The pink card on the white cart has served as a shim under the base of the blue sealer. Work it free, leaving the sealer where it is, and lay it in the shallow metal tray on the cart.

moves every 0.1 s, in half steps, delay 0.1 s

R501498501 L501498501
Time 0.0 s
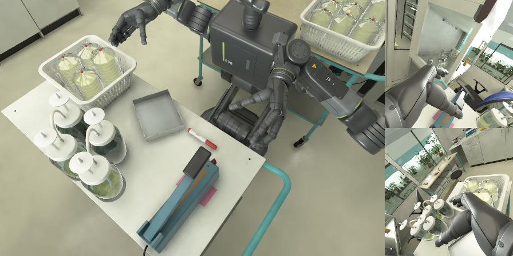C558 R448629412480539410405516528096t515488623i521606624m504606625r487607622l472604602e437631505 L532626331417543465467511594096t515512623i521394624m504394625r487393622l472396602e622642333

R503492503 L503492503
R504480504499500501500e494498489 L504480504e483504494
R504462504e490490482 L504462504499500501500e475502494
R503450503e492478483 L504450504e472492497
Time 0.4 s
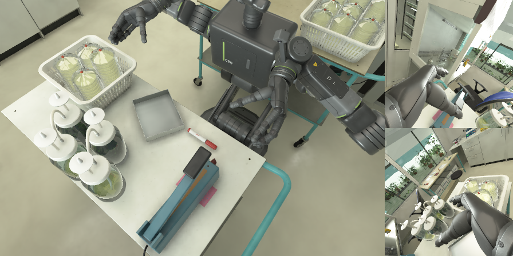C558 R449625413480539410405516528096t515488623i521606624m504606625r487607622l472604602e436630503 L532622331417543465467511594096t515512623i521394624m504394625r487393622l472396602e619642332

R503440503e494470483 L503440503e472484500
R503444503e499468487 L503444503e475480503
R501450501e500466492 L500448500e482478504
R500452500e501466496 L500454500e486476506
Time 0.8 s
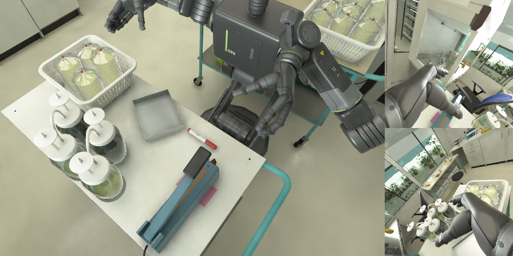C558 R449614413480539410405516528096t515488623i521606624m504606625r487607622l472604602e435623501 L532611332417543465467512594096t515512623i521394624m504394625r487393622l472396602e614638333

R500456500e501468496 L500458500e486478506
R500458500e501470496 L500460500e486480506
R501460499e501470496 L500458500e486480506
R501460499e501468496 L500460500e486480506
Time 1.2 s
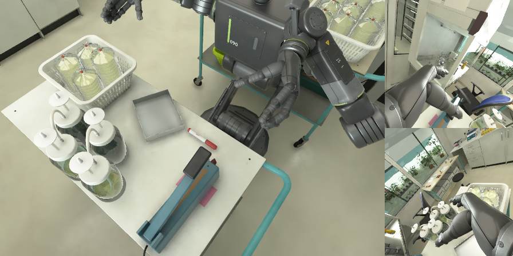C558 R449606413480539410405516528096t515488623i521606624m504606625r487607622l472604602e436617500 L532603332417543465467512594096t515512623i521394624m504394625r487393622l472396602e612634334

R500460500e501470496 L499460499e483482506
R499462499e501472496 L499464499e482486507
R499464499e500474494 L499464499e476490507
R500470497e500476494 L499470499e475496508
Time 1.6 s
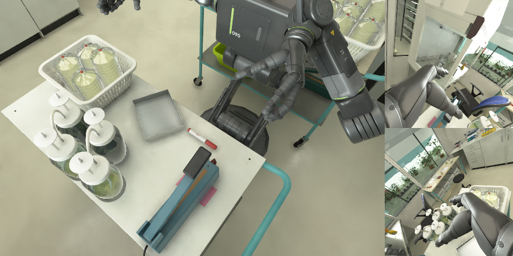C558 R449598412480539410405516528096t515488623i521606624m504606625r487607622l472604602e436611499 L532595331417543465467512594096t515512623i521394624m504394625r487393622l472396602e608631335

R499480499501500499500e497488492 L499482499501500499500e469510508
Re497500492 Le473518504
R500500500
L501500499
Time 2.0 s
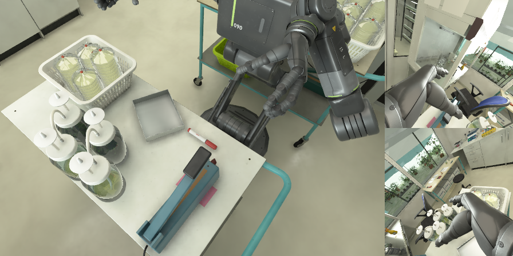C558 R448597412480540410405516528096t515488623i521606624m504606625r487607622l472604602e436610498 L531594331417544465467511594096t515512623i521394624m504394625r487393622l472396602e603633336

hold
hold
hold
Lr500502500
Li501500500m501500500r500520501l501508504
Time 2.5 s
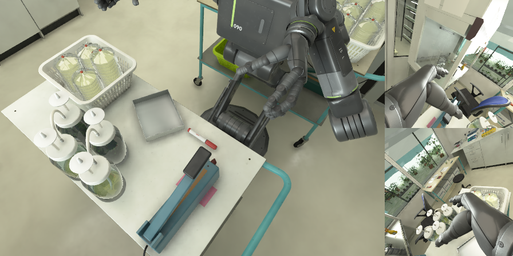C558 R448596412480540410405516528096t515488623i521606624m504606625r487607622l472604602e436610497 L532594331417544465467511594096t515512623i521394624m504394625r487394622l472396602e603633336

Li502500500r501552487l503537506
Li502500500m502500500r502562457l507561486
Lr502541447l506553460
Ll505526456
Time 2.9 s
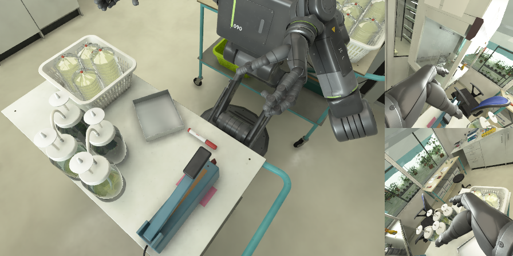C558 R448596412480540410405516528096t515488623i521606624m504606625r487607622l472604602e436610497 L532594331417544465467511594096t515512623i523394624m506394625r489459583l478457589e603633336

Lr501501488l500504474
Lr500500498l500500492
L501502499t500498501i500506501m500503500r500500497l500499495
L499520487497502497500t500492501i500511501m500508500e535504502
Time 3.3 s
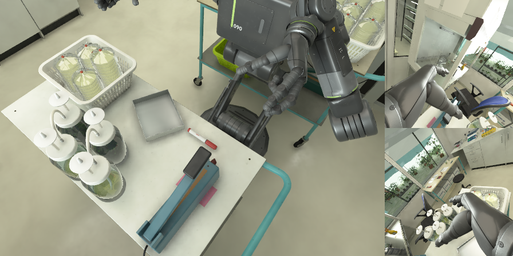C558 R448596412480540410405516528096t515488623i521606624m504606625r487607622l472604602e436610497 L532594331417544465467511594096t515512623i523396625m506394625r490460569l479461563e603633336

L496542470494506491500t500489501i501514501m500512500e564516505
L496564453492510486500t500488501i501512500m500512500e576534512
L497578443492512483500t500488500i500511500m500512500e578546519
L496588436490514482500t500488500i500511500m500512500e578550524
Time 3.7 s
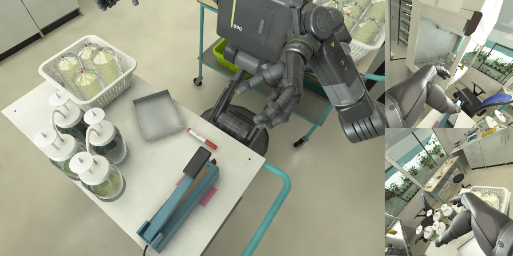C558 R448596412480540410405516528096t515488623i521606624m504606625r487607622l472604602e436610497 L530605323419549468473518595072t515498625i524413626m506409625r490460566l479461560e617639338

L495590435490514482500t500488500i500512500m500512500e566550527
R500498500 L493594433489514480500t500488500i500512500m500512500
L493594433489514480500t500489500i500511500m500512500
L493594433489514480500t500490500i500506500m500511500
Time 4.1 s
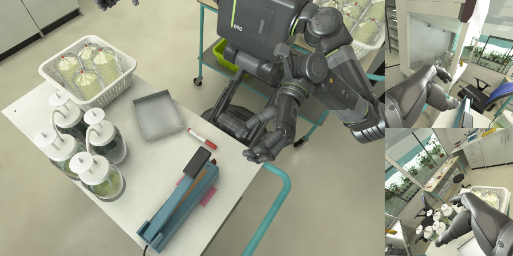C558 R448596412480540410405516528096t515488623i521606624m504606625r487607622l472604602e436610497 L529624310423558472486528595042t515483625i524428626m506425625r490460566l479461560e629647343

L493594433489514480500t500492500i500504500m500505500
L492592438489514480500t500497500m500503500
L490592445487514479500i500502500m500502500e516510510
L487596456486516477500t500493498i499504499m500505499r500500498l500500498
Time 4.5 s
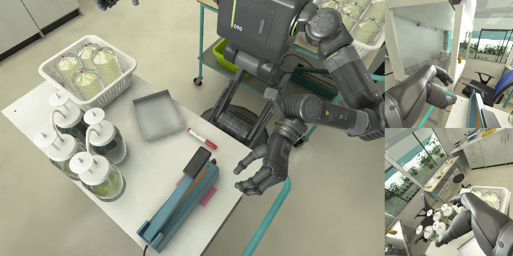C558 R448596412480540410405516528096t515488623i521606624m504606625r487607622l472604602e436610497 L528644297430566474500536593030t515477625i524432626m506431625r490460566l479461560e634650347

L486596472487516476500t500498500i500499500m501500500r500500499l500500499
L480598491486518474500m500499500
L477598506483520472500i500498500r500500501
L476600515483522469500t500501500l501500501
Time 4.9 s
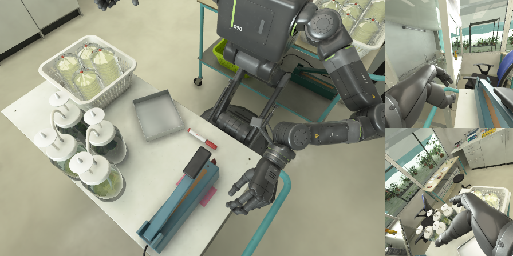C558 R448596412480540410405516528096t515488623i521606624m504606625r487607622l472604602e436610497 L525664294439575476519544588028t515474624i524431625m506432625r490460565l478461559e634654348

L476600518483520469500e484518501
L476598518485520470500
L477594517485520473500
L480580517487518476500
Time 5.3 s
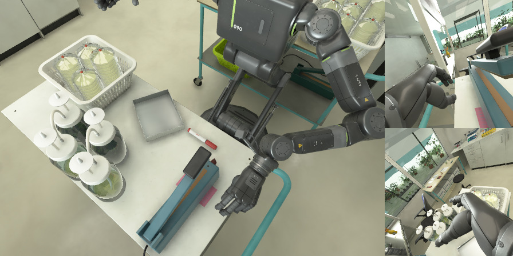C558 R448596412480540410405516528096t515488623i521606624m504606625r487607622l472604602e436610497 L520684297452584475540547579028t515475624i523432625m506432625r490460566l479461560e630658348

L486562514490512482500
L491534508494508489500
hold
hold
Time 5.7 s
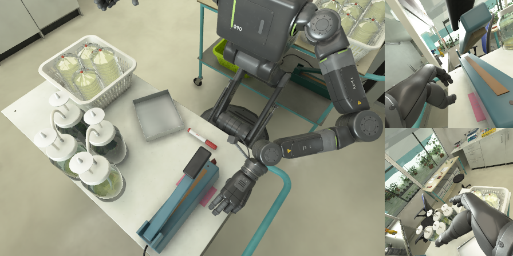C558 R448596412480540410405516528096t515488623i521606624m504606625r487607622l472604602e436610497 L518693299458587474550546574028t515475624i523432625m506432625r490460566l479461560e628661349

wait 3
L500496500
hold
L501496501
L501496501
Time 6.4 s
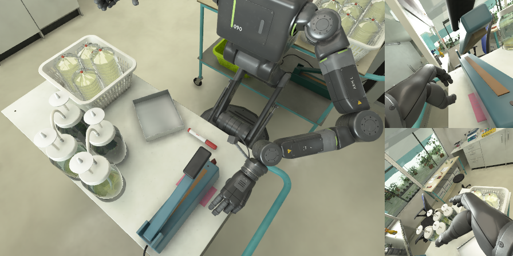C558 R448596412480540410405516528096t515488623i521606624m504606625r487607622l472604602e436610497 L518693299458587474549546574028t515475624i523432625m506432625r490460566l479461560e628661349

hold
hold
L490512510
L480526520
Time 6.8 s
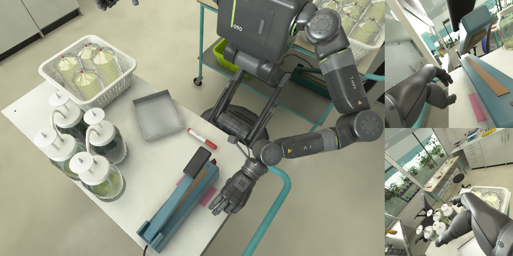C558 R448596412480540410405516528096t515488623i521606624m504606625r487607622l472604602e436610497 L518693299458587473549546574028t515475624i523432625m506432625r490460566l479461560e627661349

L472538528499500499500
L470536527
L474534522
L483526517e483518508
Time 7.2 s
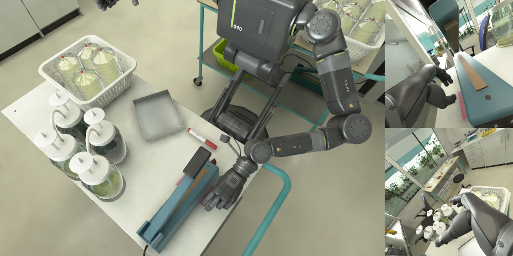C558 R448596412480540410405516528096t515488623i521606624m504606625r487607622l472604602e436610497 L512701304459587473550546573028t515475624i523432625m506432625r490460566l479461560e622668351

L493514510e492508503
Le497502500
hold
hold
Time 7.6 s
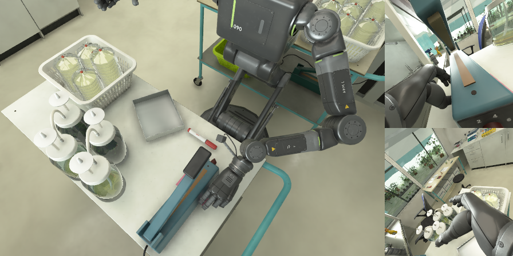C558 R448596412480540410405516528096t515488623i521606624m504606625r487607622l472604602e436610497 L511703305459587473550546573028t515475624i523432625m506432625r490460566l479461560e621669351

hold
L500500500
L500504500
L501508501
L501510501
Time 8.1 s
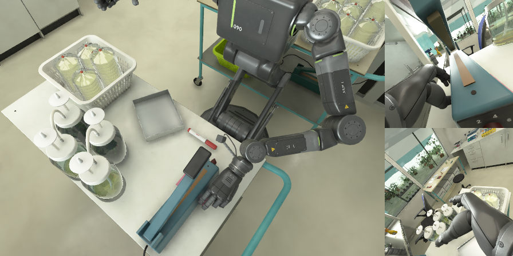C558 R448596412480540410405516528096t515488623i521606624m504606625r487607622l472604602e436610497 L511703305459587473550546573028t515474624i523432625m506432625r490460566l479461560e621669352

L500498500
L500496500
Lt499503501
Lt500501500
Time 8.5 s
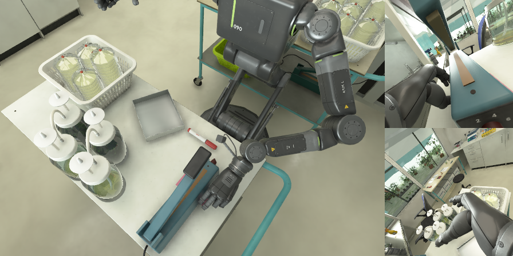C558 R448596412480540410405516528096t515488623i521606624m504606625r487607622l472604602e436610497 L511703305459587473550546573028t515474624i523432625m506432625r490460566l479461560e621669352

hold
Lt500501500
hold
hold
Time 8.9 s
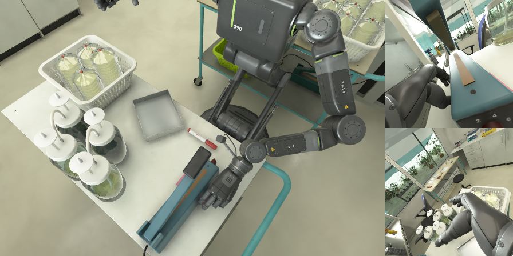C558 R448596412480540410405516528096t515488623i521606624m504606625r487607622l472604602e436610497 L511703305459587473550546573028t515475624i523432625m506432625r490460566l479461560e621669352

L504500499
L520500486
L540500469
L554500458
L554498458
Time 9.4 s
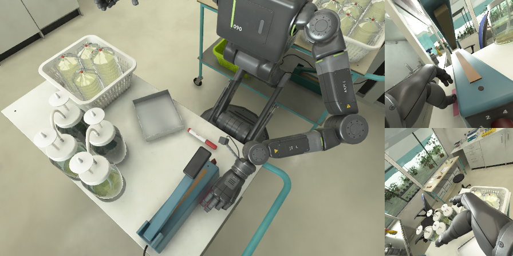C558 R448596412480539410405516528096t515488623i521606624m504606625r487607622l472604602e436610497 L516703301459587473550546573028t516475624i523432625m506432625r490460566l479461560e625667351

L537490472
L514480492
L483476514
L462484532
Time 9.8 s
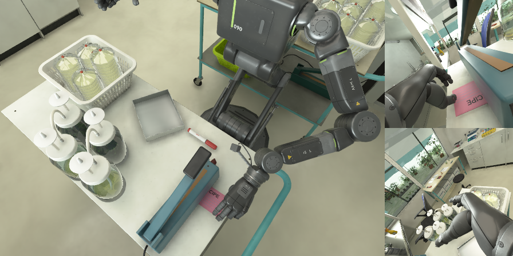C558 R448596412480540410405516528096t515488623i521606624m504606625r487607622l472604602e436610497 L522701297459587473550546573029t515475624i523432625m506432625r490460566l479461560e629664351

L450496541e463520500
L455506537e463522503
L472508522e475516503
Le489508503
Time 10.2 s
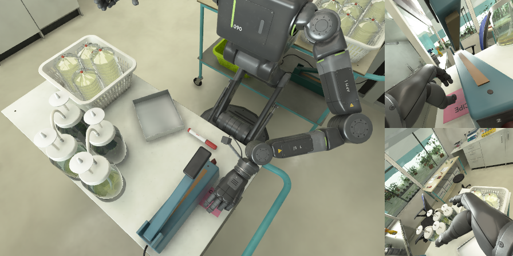C558 R448596412480540410405516528096t515488623i521606624m504606625r487607622l472604602e436610497 L513701304459587473550546573029t515475624i523432625m506432625r490460566l479461560e622668351

hold
hold
hold
hold
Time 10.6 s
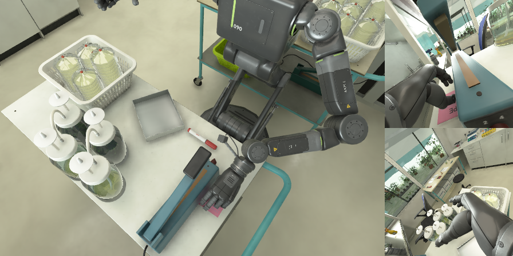C558 R448596412480540410405516528096t515488623i521606624m504606625r487607622l472604602e436610497 L512702304459587473550546573029t515475624i523432625m506432625r490460566l479461560e622668351

hold
L500502500
L500506500
L501508501
L501508501
L501508501
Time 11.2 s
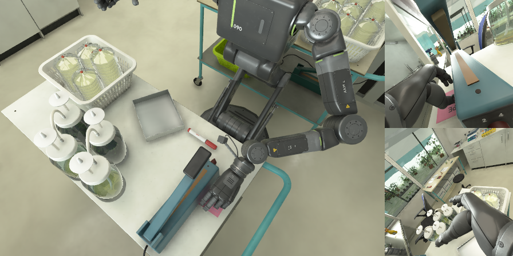C558 R448596412480540410405516528096t515488623i521606624m504606625r487607622l472604602e436610497 L512703304459587473550546573029t515475624i523432625m506432625r490460566l479461560e622669352

L501498501
hold
hold
hold
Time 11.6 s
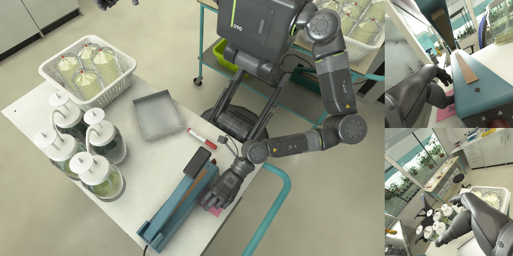C558 R448596412480540410405516528096t515488623i521606624m504606625r487607622l472604602e436610497 L512703304459587473550546573029t515475624i523432625m506432625r490460566l479461560e622669352

L500498500
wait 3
L500500500
L511500492
L528500480
L544500468
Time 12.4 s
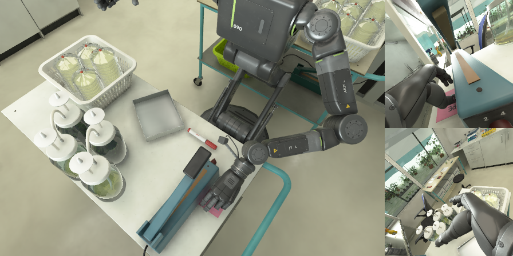C558 R448596412480540410405516528096t515488623i521606624m504606625r487607622l472604602e436610497 L514703303459587473550546573028t515475624i523432625m506432625r490460566l479461560e623668352

L548500463
L547500462
L545500463
L535492473
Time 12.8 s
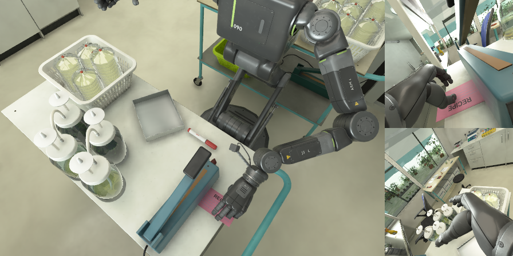C558 R448596412480539410405516528096t515488623i521606624m504606625r487607622l472604602e436610497 L523703295459587473550546573028t516474624i523432625m506432625r490460566l479461560e630664352

L520480486
L503478497
L499486501
hold
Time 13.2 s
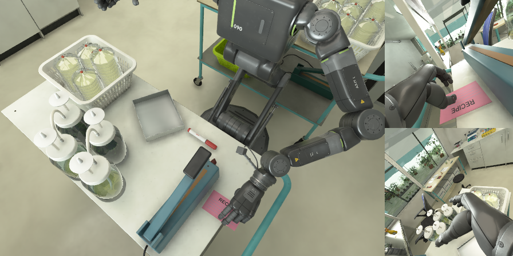C558 R448596412480540410405516528096t515488623i521606624m504606625r487607622l472604602e436610497 L526701293459587473550546573029t515475624i523432625m506432625r490460566l479461560e632662351

hold
L503498503499500501500
L520498509487500504500
L540496517477502506500e545514531
L556498526467504507500e561520547
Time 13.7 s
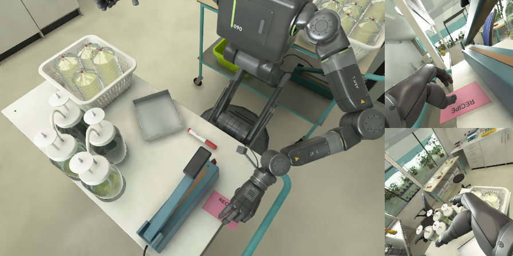C558 R448596412480540410405516528096t515488623i521606624m504606625r487607622l472604602e436610497 L528701294457585469549551571029t515475624i523432625m506432625r490460566l479461560e636663354

L561498527463504508500
L549518527466506508500
L531534520473506507500
L511542506482504504500
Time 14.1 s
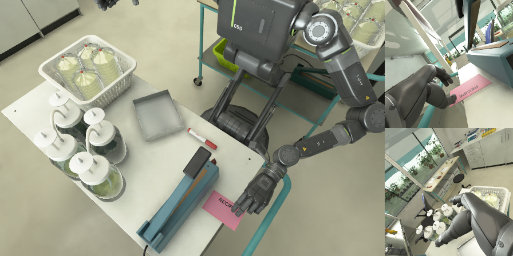C558 R449596412480539410405516528096t515488623i521606624m504606625r487607622l472604602e436610497 L538702299452574452548568556029t515475624i523432625m506432625r490460566l479461560e645672366

L496538490489502503500
L485522479
L482512476
L487502482
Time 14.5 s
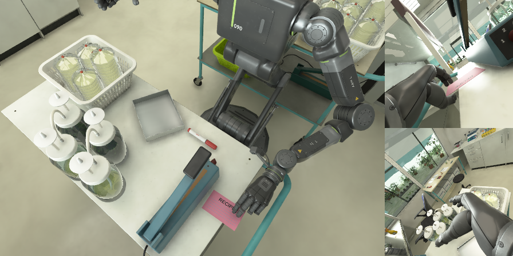C558 R448596412480540410405516528096t515488623i521606624m504606625r487607622l472604602e436610497 L537708296450569448548572550029t515475624i523432625m506432625r490460566l479461560e640680371

hold
hold
hold
L500496500t500495500i500504500m500505500
L500492500
